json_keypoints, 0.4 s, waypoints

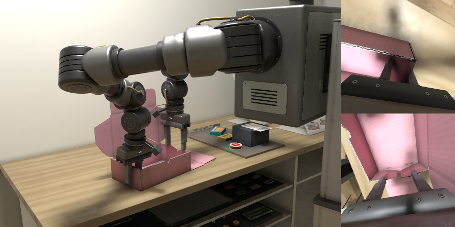R 496 19 83, 0 0 -100, 100 0 0, 70. L 476 244 27, 18 -1 -98, 0 100 -1, 29. Base. Camera -383 914 492, 69 -69 -23, -71 -71 -3
{"right": {"points": [495.8, 18.6, 202.8, 451.1, 18.7, 82.8, 540.9, 18.6, 82.9]}, "left": {"points": [454.8, 245.4, 144.6, 476.0, 268.3, 26.2, 475.9, 219.6, 26.8]}, "base": [0.0, 0.0, 0.000]}

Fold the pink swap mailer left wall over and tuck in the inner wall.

{"right": {"points": [496.8, 19.1, 197.4, 451.8, 18.9, 77.3, 542.0, 18.8, 77.4]}, "left": {"points": [455.9, 248.2, 142.7, 476.3, 261.5, 24.5, 476.2, 234.6, 24.5]}, "base": [0.0, 0.0, 0.001]}
